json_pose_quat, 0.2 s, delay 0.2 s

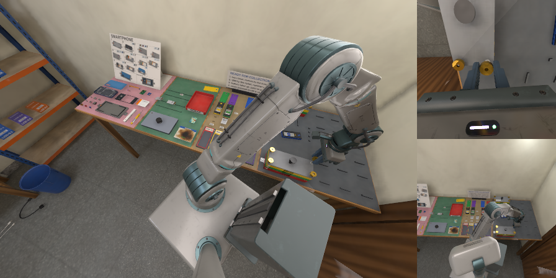R -247 -414 113, 0 0 -100, 36 -93 0, 24. Base. Head -51 57. Camera -33 96 691, 34 -42 -84, -78 -63 0
{"arm": {"position": [-0.247, -0.414, 0.113], "rotation": [0.001, 0.983, 0.185, -0.001], "gripper": 0.024}, "base": [0.000, 0.000, 0.000], "head": [-0.894, 1.001]}

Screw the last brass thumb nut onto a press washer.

{"arm": {"position": [-0.251, -0.416, 0.104], "rotation": [0.001, 0.981, 0.193, -0.001], "gripper": 0.016}}
